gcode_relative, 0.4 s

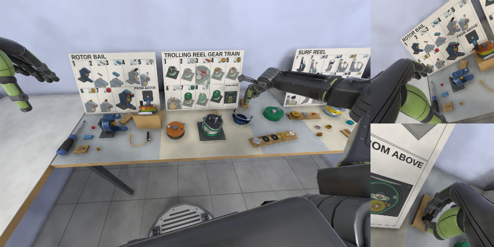R 576 -491 41, 0 1 -100, 86 -51 -1, 10, tips 15 32 125, 24 57 126, 6 57 126, -10 40 65, -21 39 59. L 416 260 329, 0 0 -100, -100 0 0, 96, tips 15 12 123, 21 -106 124, 4 -106 125, -13 -107 122, -28 -104 102. Base. Camera 98 -18 496, 64 -14 -75, -22 -98 0

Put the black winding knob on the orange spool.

T1 G91 G1 X0.0 Y-0.5 Z3.4 A0.0 B0.0 C0.0 S0.0
T1 M100 (thumb) 0.2 1.2 -0.1
T1 M100 (index) 0.0 -2.6 -0.3
T1 M100 (middle) 0.1 -1.5 -0.3
T1 M100 (ring) 0.0 -0.5 -2.7
T1 M100 (little) 0.0 0.0 -1.4
